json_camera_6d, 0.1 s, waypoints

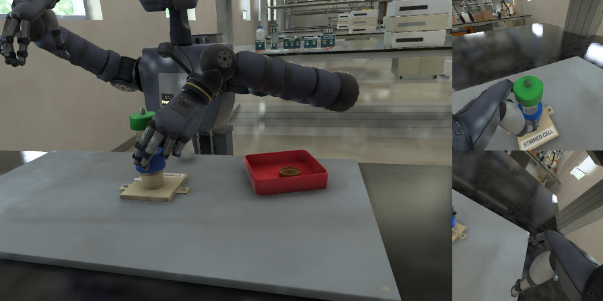R -394 -203 729, 6 94 35, -39 34 -86, 96, tips 15 -12 123, 21 106 124, 4 106 125, -13 107 122, -28 104 102. L -145 9 652, -44 78 45, 29 -35 89, 48, tips 16 -16 124, 24 -79 125, 6 -79 125, -10 -40 62, -21 -40 56. Camera 301, -6 -94 -35
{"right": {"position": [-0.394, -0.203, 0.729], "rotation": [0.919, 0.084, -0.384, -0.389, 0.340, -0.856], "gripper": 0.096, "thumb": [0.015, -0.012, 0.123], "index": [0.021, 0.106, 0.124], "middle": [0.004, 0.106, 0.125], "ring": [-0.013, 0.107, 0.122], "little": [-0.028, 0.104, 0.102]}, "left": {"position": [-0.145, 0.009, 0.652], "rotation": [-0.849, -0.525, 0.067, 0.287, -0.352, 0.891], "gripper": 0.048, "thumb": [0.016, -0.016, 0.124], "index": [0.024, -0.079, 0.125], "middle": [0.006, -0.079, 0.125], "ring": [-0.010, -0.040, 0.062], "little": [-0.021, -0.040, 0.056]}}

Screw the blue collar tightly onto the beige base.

{"right": {"position": [-0.394, -0.203, 0.729], "rotation": [0.919, 0.084, -0.384, -0.389, 0.341, -0.856], "gripper": 0.096, "thumb": [0.015, -0.012, 0.123], "index": [0.021, 0.106, 0.124], "middle": [0.004, 0.106, 0.125], "ring": [-0.013, 0.107, 0.122], "little": [-0.028, 0.104, 0.102]}, "left": {"position": [-0.146, 0.011, 0.651], "rotation": [-0.615, -0.675, 0.407, 0.726, -0.284, 0.626], "gripper": 0.033, "thumb": [0.016, -0.031, 0.122], "index": [0.023, -0.069, 0.124], "middle": [0.006, -0.070, 0.124], "ring": [-0.010, -0.040, 0.059], "little": [-0.020, -0.040, 0.054]}}
